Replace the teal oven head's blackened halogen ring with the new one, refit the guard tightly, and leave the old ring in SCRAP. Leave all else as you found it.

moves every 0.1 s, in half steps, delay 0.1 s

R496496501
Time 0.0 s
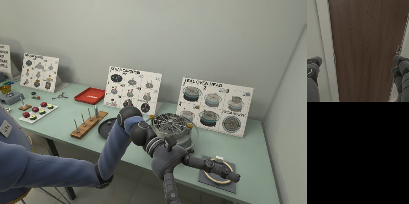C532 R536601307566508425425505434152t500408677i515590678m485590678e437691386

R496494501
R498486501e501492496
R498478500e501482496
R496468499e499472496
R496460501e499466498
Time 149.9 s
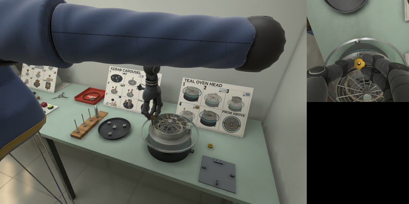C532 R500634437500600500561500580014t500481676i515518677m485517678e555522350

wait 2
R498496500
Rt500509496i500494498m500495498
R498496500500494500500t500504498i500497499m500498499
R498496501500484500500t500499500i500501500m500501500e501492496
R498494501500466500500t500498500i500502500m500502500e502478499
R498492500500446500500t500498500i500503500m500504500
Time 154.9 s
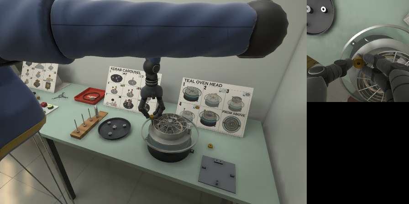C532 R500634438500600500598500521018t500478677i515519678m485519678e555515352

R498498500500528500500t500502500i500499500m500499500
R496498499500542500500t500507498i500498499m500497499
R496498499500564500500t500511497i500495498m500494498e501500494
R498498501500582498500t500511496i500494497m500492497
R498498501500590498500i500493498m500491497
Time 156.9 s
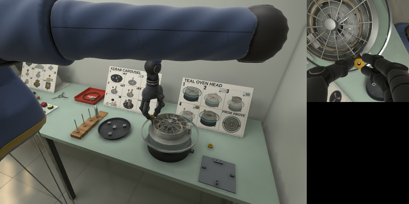C532 R501634438500600500407500464014t500481676i515517678m485518678e555518351

R496496499498592500500e500500498
R496498499500592498500
R496496499500592498500
R496496499500592500500
R496498499500592500500
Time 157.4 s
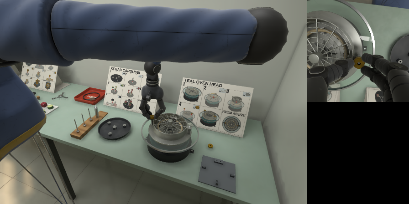C532 R501634438500600500412500547014t500481676i515517678m485517678e555519351

R496498499500592500500
R496496499500594500500e499498496
R496496499500592498500
R496498501500592498500
R496498501500592500500e501500494
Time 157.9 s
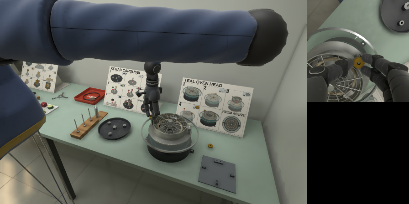C532 R500634437500600500477500597014t500480677i515517678m485517678e555520351

R496496499500594500500
R496496499500590500500
R496498499500578500500
R498496500500560498500
R498496500500534498500
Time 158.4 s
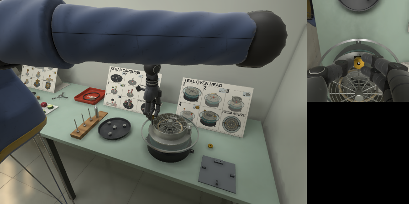C532 R500634437500600500548500588014t500480677i515517678m485517678e555520350

R498498500500512500500
hold
hold
R498496500500490500500t500505498i500497499m500496498
R498496500500480500500t500501500i500499500m500499500
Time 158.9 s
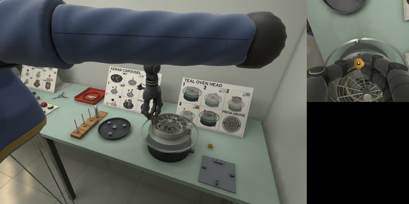C532 R500634437500600500561500579014t500480677i515517678m485517678e555520350

R498494500500462498500t500499500i500502500m500502500
R499492498500442498500t500498500i500503500m500503500
R499492498500424500500t500497500i500504500m500504500
R499492498500412502500t500496499i500505500m500506500e500496492
R499494498500408500500e502490492
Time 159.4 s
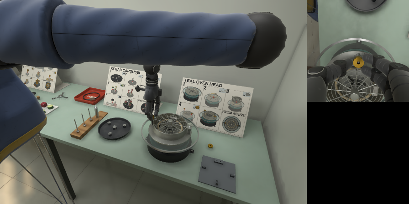C532 R500633438500600500515500599021t500476677i515520678m485520678e555520350

R498496500502410500500t500499500i500503500m500503500
R498496500500408500500
R498494500500408500500
R498498500500408500500e500494500
R498498500500408500500
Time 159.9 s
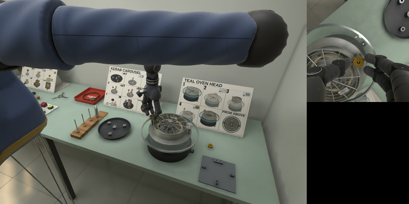C532 R501633437500600500436500577026t500474677i515524678m485524678e555519350

R498496501500408500500
R498498500500408500500
R498498501500408500500
R498498500500408500500e500494498
R496496501500408500500
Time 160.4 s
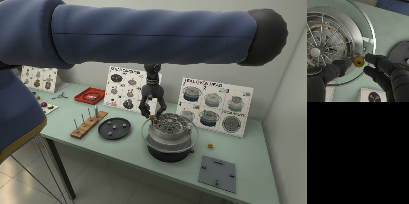C532 R501633438500600500401500510026t500475677i515524678m485524678e555519351

R496496501502408500500
R496498501502408500500
R496498499500408500500e500496498
R496496499500408500500
R496496501500408500500
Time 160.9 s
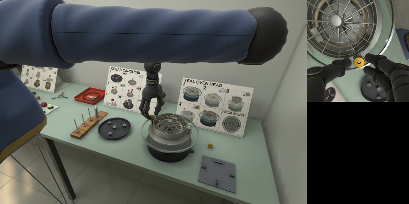C532 R501633438500600500433500425026t500475677i515524678m485524678e555517351

R496498499500408500500
R496498499500408500500e500496498
R494496499500408500500
R494496499502408500500
R494498499500408500500
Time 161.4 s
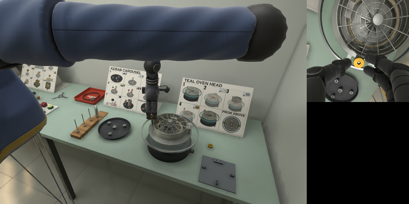C532 R500633439500600500513500401026t500475677i515524678m485524678e555517352

R497498497500408500500e501496494
R497498497500408502500
R497498497500410502500
R497498497500408500500
R496498499502408500500e500498492
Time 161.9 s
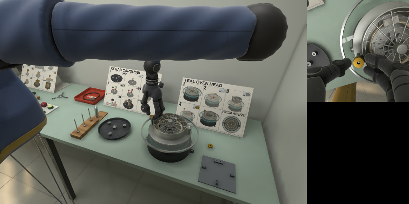C532 R500633438500600500583500444026t500475677i515524678m485524678e555517352

R497500497502408500500
R497500497500410500500
R497500497500424500500
R497498497500440500500e499496494
R497498497500466500500
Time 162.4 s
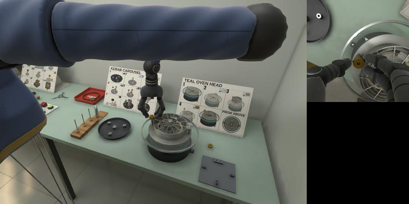C532 R500634438500600500598500519026t500475677i515524678m485524678e555516352

hold
hold
R498496500500500500500
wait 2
R496498499500504500500t500505500i500495500m500496500
R496498499500508500500t500506500m500495500
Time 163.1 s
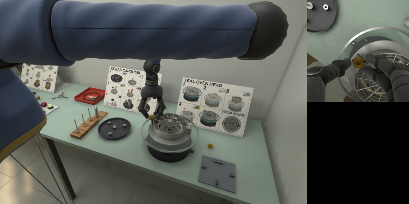C532 R500634438500600500596500529026t500475677i515524678m485524678e555516352

R496498499500510500500t500506500i500495500m500495500
R497498497500510500500t500501500i500495500m500495500
R497498497500512498500i500495500m500495500
R498498500500516498500t500503499i500499500m500499500
R496498499500528500500t500507498i500497499m500498499
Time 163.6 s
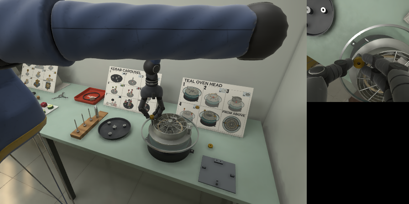C532 R500634438500600500598500520017t500478677i515518679m485518679e555516352

R496498499500542500500t500512496i500495497m500495497
R498498500500564500500t500513495i500493497m500492497
R498498500500582500500t500511496m500493497e501502494
R498498500500592498500m500492497
R498498500500592498500
